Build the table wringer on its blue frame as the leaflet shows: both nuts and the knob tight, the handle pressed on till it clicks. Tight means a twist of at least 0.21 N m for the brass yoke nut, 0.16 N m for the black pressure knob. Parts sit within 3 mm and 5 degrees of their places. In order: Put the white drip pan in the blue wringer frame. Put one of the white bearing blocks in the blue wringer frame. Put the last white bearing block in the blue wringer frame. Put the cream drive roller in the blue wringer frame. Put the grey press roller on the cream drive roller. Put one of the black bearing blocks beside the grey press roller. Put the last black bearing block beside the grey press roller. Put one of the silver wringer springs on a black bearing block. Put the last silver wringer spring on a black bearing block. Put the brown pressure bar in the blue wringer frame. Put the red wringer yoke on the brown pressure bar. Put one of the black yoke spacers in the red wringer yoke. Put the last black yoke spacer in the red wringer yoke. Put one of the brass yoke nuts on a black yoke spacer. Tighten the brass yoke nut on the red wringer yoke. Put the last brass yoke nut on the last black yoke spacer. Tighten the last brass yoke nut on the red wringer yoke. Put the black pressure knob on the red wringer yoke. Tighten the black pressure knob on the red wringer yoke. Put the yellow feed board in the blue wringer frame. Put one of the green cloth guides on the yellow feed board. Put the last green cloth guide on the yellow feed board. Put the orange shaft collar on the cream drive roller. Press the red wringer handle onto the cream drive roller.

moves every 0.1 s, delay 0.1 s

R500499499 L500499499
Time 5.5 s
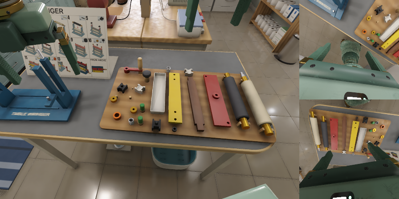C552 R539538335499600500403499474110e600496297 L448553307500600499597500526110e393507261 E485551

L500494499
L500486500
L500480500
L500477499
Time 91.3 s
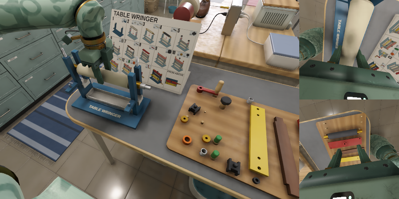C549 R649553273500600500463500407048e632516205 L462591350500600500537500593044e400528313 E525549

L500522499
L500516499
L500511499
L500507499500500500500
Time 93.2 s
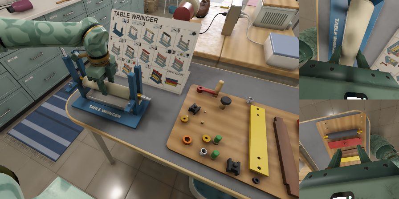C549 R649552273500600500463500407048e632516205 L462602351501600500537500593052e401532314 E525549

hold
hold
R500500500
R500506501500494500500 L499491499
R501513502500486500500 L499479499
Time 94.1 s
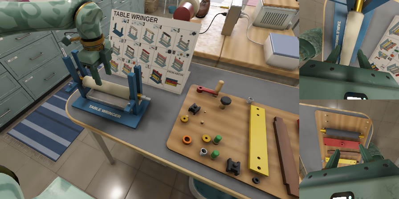C549 R651565276500600499504499400060e633520207 L459584353501600500537500593054e399526312 E525549

R504532506501466500500 L476461516
R504533506501465500500 L475462517500500501500
R504533506500466500500 L474463517
R504532506500466500500 L474463517
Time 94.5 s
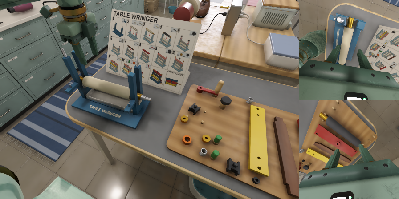C549 R653580279500600499555500416060e633525209 L448567360500600500537500593054e397521309 E525549

R504530505501468500500 L476465516
R504527504501472500500 L478469514
R503523503500477500500 L486480509
R502518503500481500500 L494492504
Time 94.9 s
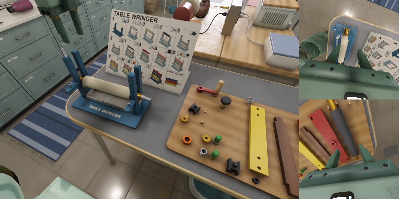C549 R654592281500600500585500448060e633530212 L440554366500600500538500593054e399515308 E525549

R501510502500489500500
R500503501501496500500
hold
R500499499
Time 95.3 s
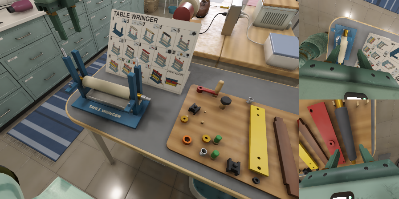C549 R655595282500600500590500457060e633531213 L439554366500600500537500593054e399515308 E525549

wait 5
L500500500
hold
hold
R500511503
R500524506
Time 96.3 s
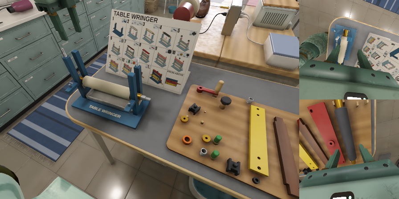C549 R655595282500600501590500457060e633532214 L439554366500600500537500593054e399515308 E525549

R500534505499500500500
R500537503
R500531501
R500524499
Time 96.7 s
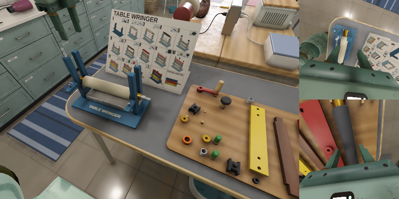C549 R655611284500600499590500457060e633538218 L439554366500600500537500593054e399515308 E525549

R500517499
R500512499
R500506499
hold
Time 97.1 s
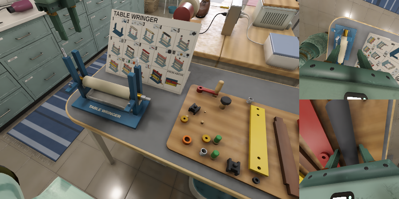C549 R655618284500600499590500457060e633541219 L439554366500600500537500593054e399515308 E525549

R500499500
hold
R499500500500500500460
R499500500500500500460
R500499499500500500460
